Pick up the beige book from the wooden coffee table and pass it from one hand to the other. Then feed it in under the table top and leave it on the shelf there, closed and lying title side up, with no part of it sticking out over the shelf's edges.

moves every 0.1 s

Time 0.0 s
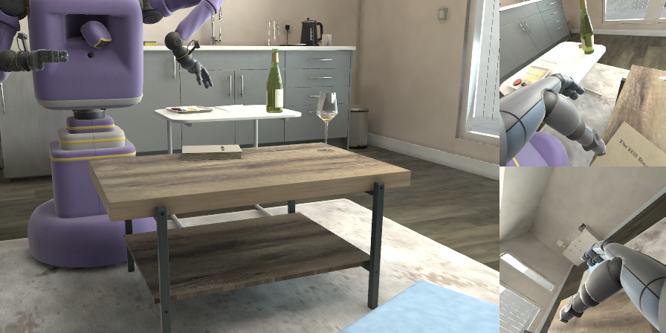C512 R357504664596499527527501404083t517489604i526592607m507592607e260530729 L459532767539589476473486405082t517511604i526408607m507408607e475442783

R499501501 L499501501
Rt509506502i500503499m500503499
Rt536528499i500511497m500511497
Rt551554486i500527488m500527488
Rt541574469i500528486m500528486
Rt504576459i500523485m500523485
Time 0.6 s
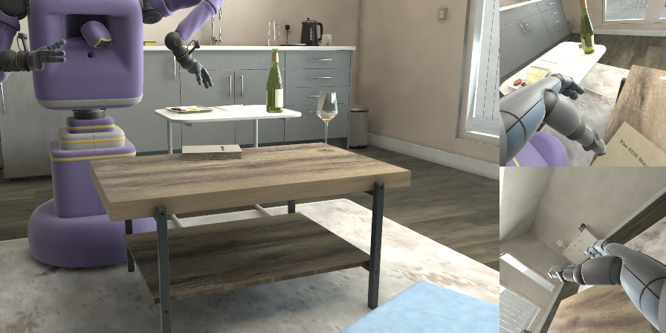C512 R357504665596499527527501404065t568534594i526614598m507614598e260530729 L459533767539589476473486405082t517511604i526408607m507408607e475442783

Rt484554469i500512490m500512490
Ri500508493m500508493
Rt492508495i500505495m500505495
Rt494503500i500504496m500504496
R502502502499499500500t498501499 L501499499500499501500
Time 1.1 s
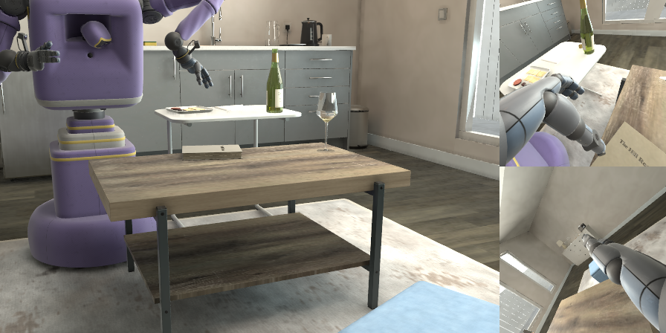C512 R357504665596499527527501404027t554587564i526629586m507629586e260530729 L459533767539589476473486405082t517511604i526408607m507408607e475442783

R505505505497498502500t497501500 L502497498499499503500
R510511511494495504500t499500500i500501499m500501499 L505495497499497506500
R516516517490493506500t499501500 L508493495498496510500
R523521522487491508500 L511490493498495514500
R528525527485488510500 L513487492497493517500
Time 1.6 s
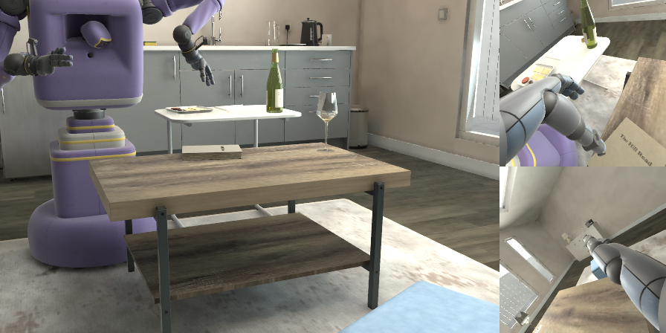C512 R363510670593509534535493407027t551588564i526630584m507630584e262530727 L462530765530592476480482404082t517511604i526408607m507408607e477440797

R529528529484487511500 L514486490497492518500
R529527529483487511500 L515486490497493519500
R528527529483487510500 L513487491497494517500
R527526529483487510500 L511489494498494514500
R526526528483487510500 L508491496498495511500
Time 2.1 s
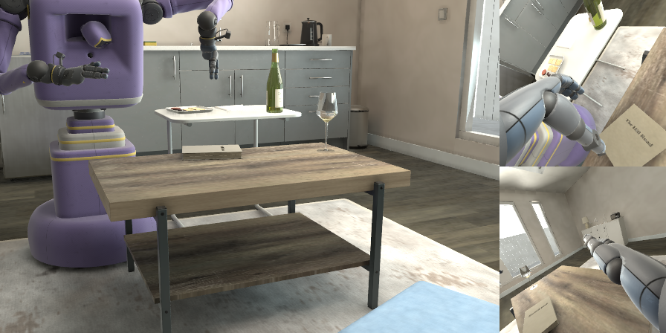C512 R380526688576543548561474425027t551588563i526630584m507630584e270530723 L469521760500597474502474404082t517511604i526408607m507408607e477446814

R525525527482487509500 L505494497499497507500
R523525528482487508500 L503497498500499503500
R523525528482487508500 L501499500500500501500
R523524528482487509500
R522524527482487509500 L499501501
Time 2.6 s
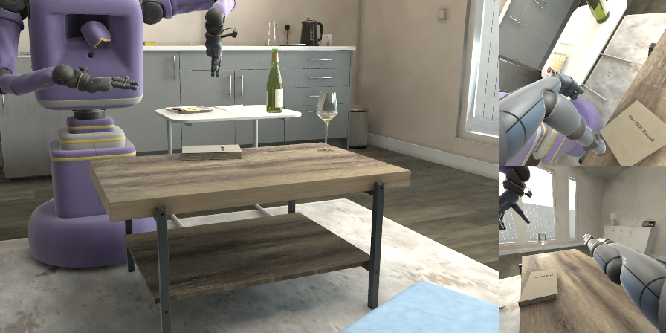C512 R394540702555571545582466454027t551588563i526630584m507630584e281529719 L471520759493596473507473404082t517511604i526408607m507408607e477447816

R520524526482486508500
R518523524482486507500
R517522524482486506500
R517522524482486506500
R516522523482486506500
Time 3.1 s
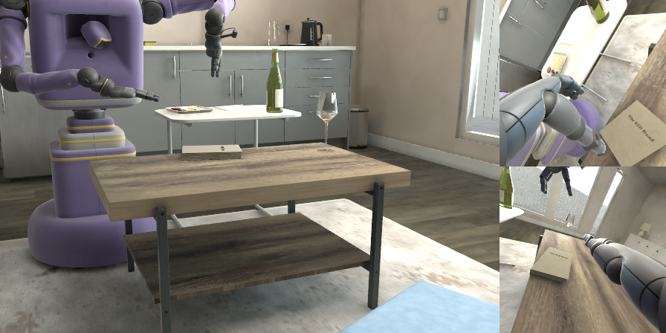C512 R403552714535588531593468485027t551588563i526630584m507630584e294527717 L471520759493596473507473404082t517511604i526408607m507408607e477447816

R516522523482486506500
R515520521483487505500
R512517518485489505500
R509514514489492504500
R506509509493494502500e513493497
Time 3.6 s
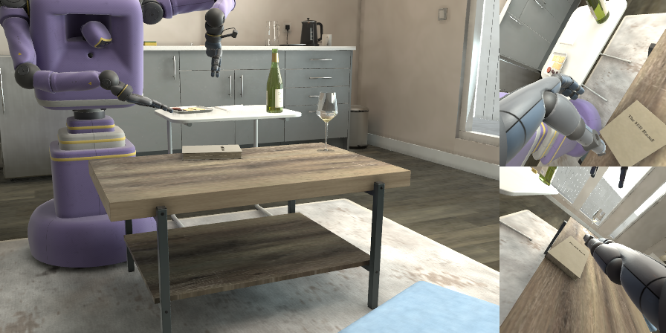C512 R411564725520598507596479518027t551588563i526630584m507630584e306524718 L471520759493596473507473404082t517511604i526408607m507408607e477447816

R503505505496497501500e508494494
Re503496496
hold
hold
hold
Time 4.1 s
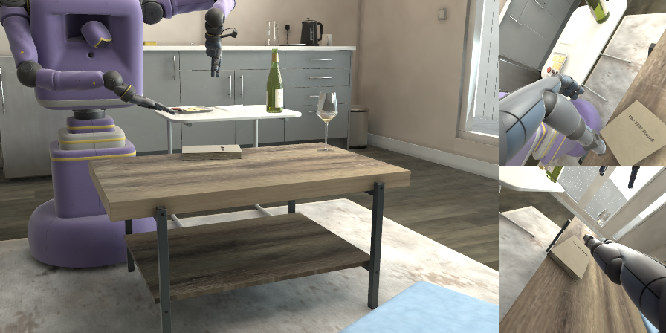C512 R412565726519598504596481521027t551588563i526630584m507630584e308523717 L471520759493596473507473404082t517511604i526408607m507408607e477447816

hold
R499501501
L498500501
R499501501
hold
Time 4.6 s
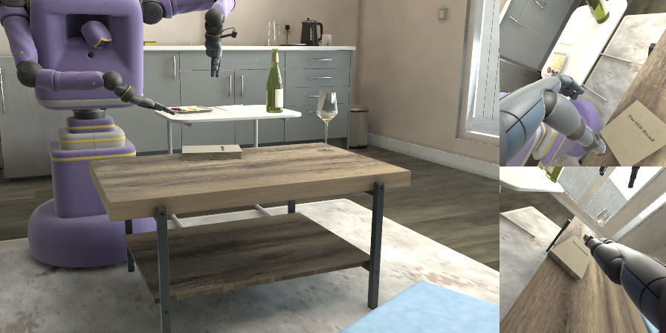C512 R412565726519598504596481521027t551588563i526630584m507630584e308523717 L471520759493596473507473404082t517511604i526408607m507408607e477447816

L499501501
hold
R499501500 L499501501
R499506500e501506500 L499505501e500501497
R499514501e501516501 L499513500e501507495
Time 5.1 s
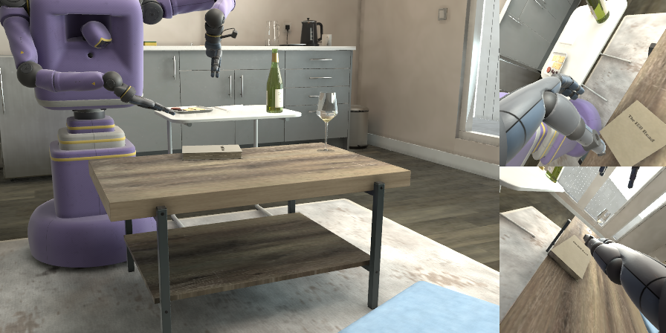C512 R412566726519598504596481521027t551588563i526630584m507630584e308524717 L471521759493596473507473404082t517511604i526408607m507408607e477447816

R499521501501499500500e501524501 L499521499501500500500e502514495
R499525500e501527501 L499526500e502518495
R499527501500500500500e501527500 L499526500e503523497
R499523501e501526499 L499522500e503528501
R500520501500500500500e501525498 L498520501e502530503
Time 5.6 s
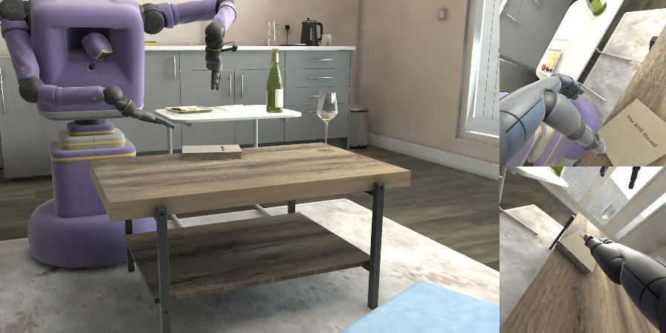C512 R412578726518598505596481521027t551588563i526630584m507630584e308538718 L471532758493596474507474404082t517511604i526408607m507408607e479460814

R499520500e501525497 L498520501e502529502
R499521500e501525497 L499520500e501520499
R499521500e501525498 L499520501e501509496
R500518500e501524498 L499518502e500501494
R500516501e501524498 L499516502e498498494
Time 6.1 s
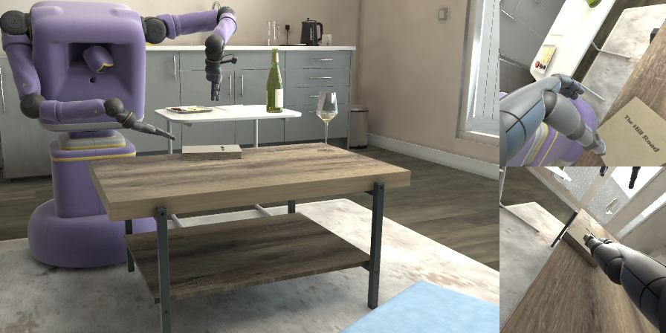C512 R412589726518598505596481521027t551588563i526630584m507630584e308552717 L471543758493596474507474404082t517511604i526408607m507408607e479469813

R499511501499500500500e501523497 L499511501499500500500e497496495
R499505500e501513498
L499500502
hold
hold
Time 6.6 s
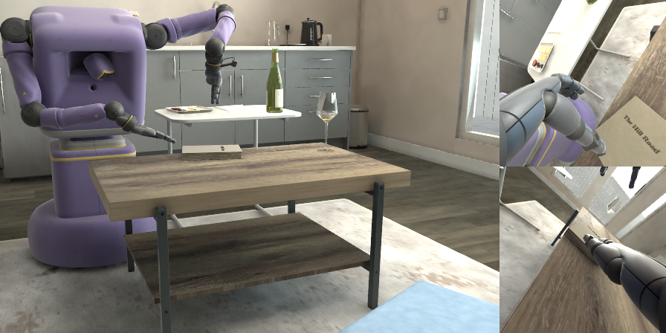C512 R412592726518598504596481521027t551588563i526630584m507630584e308558717 L471547759493596473507473404082t517511604i526408607m507408607e478467812

L499502500
R500501501
R504502502500499499500
R508504502500498499500e510494492
R515506503500496499500e518488486
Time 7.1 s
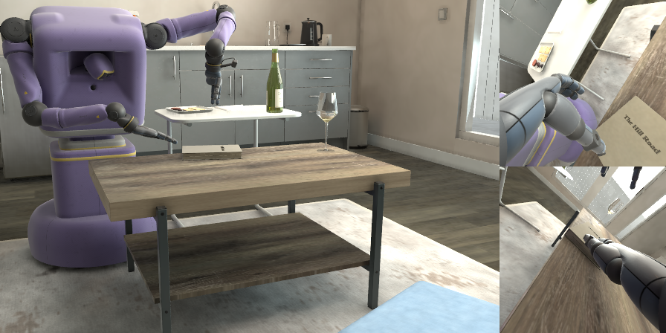C512 R413593727519598505596481522027t551588563i526630584m507630584e310557716 L471547759493596473507473404082t517511604i526408607m507408607e478467812

R521509505500494500500e526484486
R522511506500494500500e528483489
R518514504499496499500e524484491
R511515502500497499500e517486492
R505515501e511490493 L499500501
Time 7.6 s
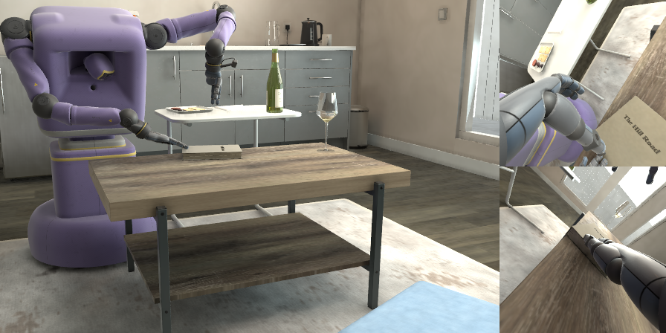C512 R424599729519598506593480531027t551588563i526631584m507631584e322550711 L471547759493596473507473404082t517511604i526408607m507408607e478467812

R501511501e507493495
R499511501i500499500m500499500e504495496
R498509501499500502500
hold
Ri500497503m500497503
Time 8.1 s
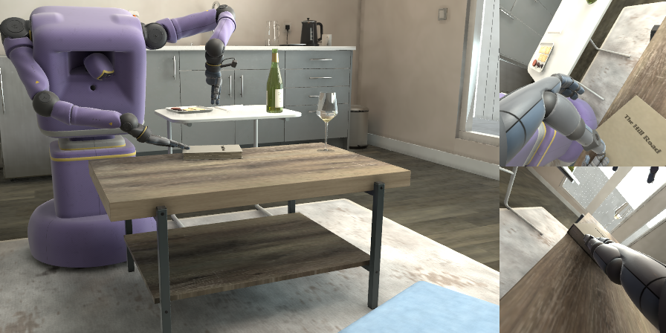C512 R425601729522597507592477531029t551588563i526633580m507633580e323548709 L471547759493596473507473404082t517511604i526408607m507408607e478467812

Ri500497504m500497504
Ri500496505m500496505
R498508500i500495506m500495506
R498510500i500494507m500494507
R493510497i500493509m500493509
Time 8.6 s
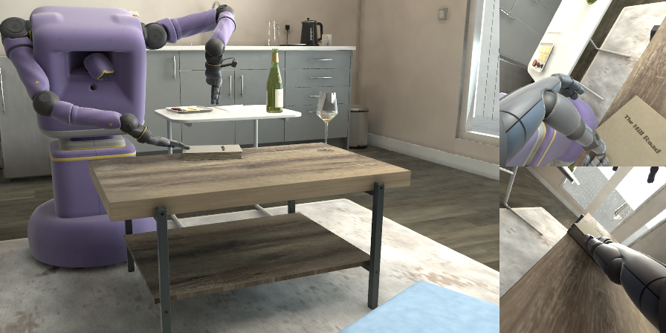C512 R425601729523597507592476531029t551588563i526633580m507633580e323548709 L471547759493596473507473404082t517511604i526408607m507408607e478467812

R487509494499499504500i500492510m500492510
R478509487498497505500
R469508481498496505500i500490511m500490511
R461509475498495504500i500490512m500490512
R456509472499495504500i500490512m500490512
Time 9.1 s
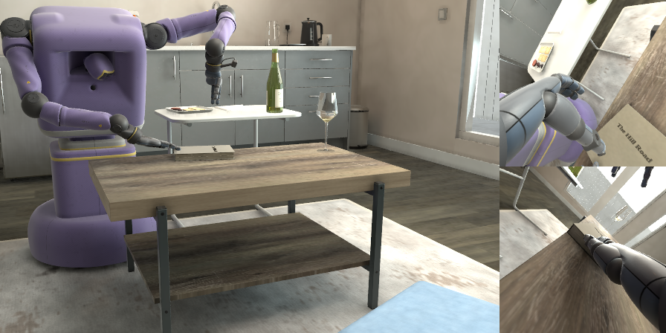C512 R415601722522597508590476537029t551588563i526632581m507632581e313548702 L471547759493596473507473404082t517511604i526408607m507408607e478467812

R453510471499494504500i500490512m500490512
R453510471498494504500i500490511m500490511
R453510471498494505500i500489512m500489512
R454509472498494505500e468489482
R458510474498495504500i500488512m500488512e472490485
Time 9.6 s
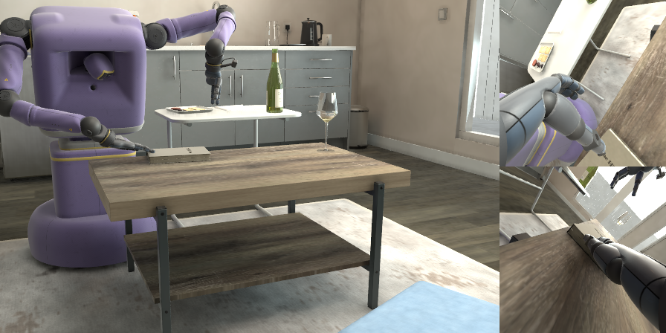C512 R395601710522597510586476545028t551588563i526632582m507632582e294545692 L471547759493596473507473404082t517511604i526408607m507408607e478467812

R464510479498495504500i500488512m500488512
R472510484498496505500i500488512m500488512
R479509489
R486503494498499505500i500488512m500488512
R492495498
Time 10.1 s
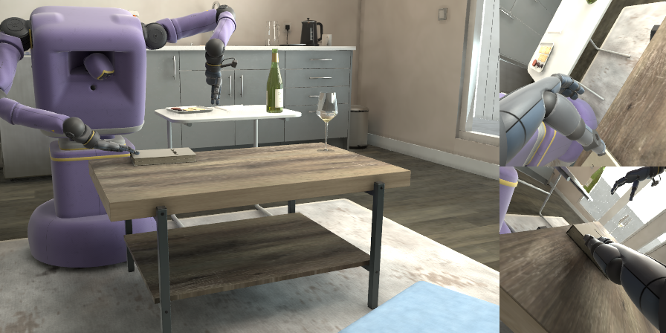C512 R383600701521597511583477550025t551588563i526629585m507629585e285543689 L471547759493596473507473404082t517511604i526408607m507408607e478467812

R502487505498503505500i500488512m500488512
R511483512498508505500
R521484519499512504500i500494505m500494505
R528488523499515503500i500504496m500504497
R524493520499514502500i500508493m500507493
